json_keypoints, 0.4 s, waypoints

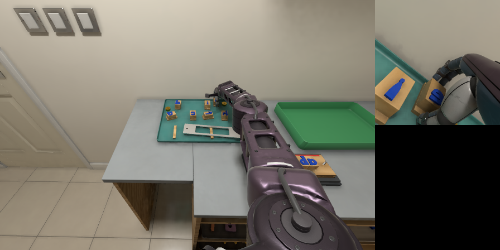R 594 -616 28, 18 -15 -97, 75 -62 23, 52, tips 12 7 105, 20 72 106, 6 72 106, -8 34 55, -18 33 50. Base. Head -37 43. Camera 117 -53 517, 58 -44 -68, -60 -80 0
{"arm": {"points": [572.6, -598.4, 144.5, 567.5, -593.5, 19.4, 621.3, -638.5, 36.2], "thumb": [12.3, 6.9, 104.6], "index": [20.2, 71.6, 105.5], "middle": [5.6, 71.7, 105.6], "ring": [-8.3, 33.7, 55.4], "little": [-17.8, 32.8, 49.9]}, "base": [0.0, 0.0, 0.000], "head": [-0.649, 0.751]}

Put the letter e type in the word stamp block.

{"arm": {"points": [572.4, -598.3, 144.9, 577.4, -601.7, 22.9, 611.2, -630.0, 33.5], "thumb": [12.7, 15.5, 104.3], "index": [19.9, 64.0, 105.2], "middle": [5.6, 65.0, 104.9], "ring": [-8.3, 33.6, 55.3], "little": [-17.5, 32.7, 49.9]}, "base": [0.0, -0.1, 0.000]}
